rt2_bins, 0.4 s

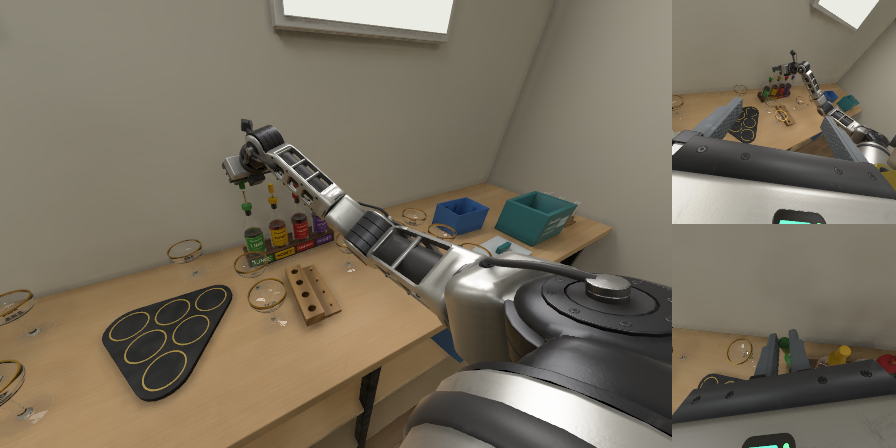R 727 -257 301, 81 5 -58, 6 -100 0, 15. L 344 237 568, 52 -78 -33, -78 -60 19, 110. Base. Head -42 32. Camera 107 -59 527, 63 -56 -53, -67 -75 0

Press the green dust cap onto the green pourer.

0 129 128 111 128 128 128 255 128 128 128 128 128 128 0 128 128 128 128 128
